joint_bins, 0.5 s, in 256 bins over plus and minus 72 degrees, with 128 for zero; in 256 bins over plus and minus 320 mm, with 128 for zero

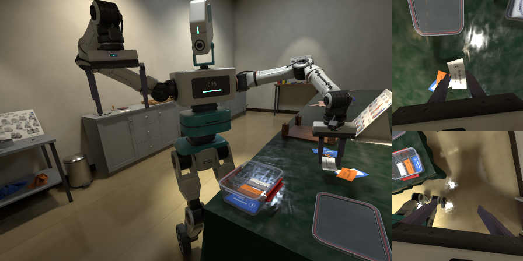R joints -3 119 27 100 -56 105 -157, 347 -412 378, 0 0 -100, 0 -100 0, 128. L joints 104 39 -124 77 103 -74 -18, 536 321 80, -4 12 -99, -78 -63 -4, 49. Torso joints 326. Base. Camera 970 -407 464, -89 33 -30, 37 93 -8

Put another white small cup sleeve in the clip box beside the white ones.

128 128 128 128 128 128 128 255 131 87 129 122 141 114 222 79 128 128 128 128
